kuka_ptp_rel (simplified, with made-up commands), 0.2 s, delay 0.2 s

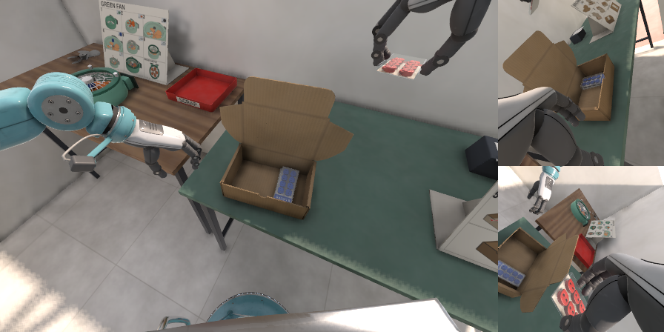R joints 112 66 -59 117 97 -90 2, 449 -272 379, 18 -20 -96, 68 74 -3, 47, tips 16 16 124, 21 79 126, 4 75 125. L joints 93 55 -85 117 95 -55 -12, 446 133 154, -3 -1 -100, -31 95 0, 57, tips 15 -11 125, 21 -83 126, 4 -83 125. Torso joints 251. Base. Camera 165 -7 514, 60 -6 -80, -9 -100 0

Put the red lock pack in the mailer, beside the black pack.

R: PTP_REL {A1 2.17, A2 -6.24, A3 -0.21, A4 3.27, A5 -0.19, A6 -0.36, A7 7.85}
R: GRIP(31.5)
L: PTP_REL {A1 0.13, A2 0.13, A3 -0.18, A4 0.33, A5 -0.15, A6 0.14, A7 0.23}
L: GRIP(57.0)
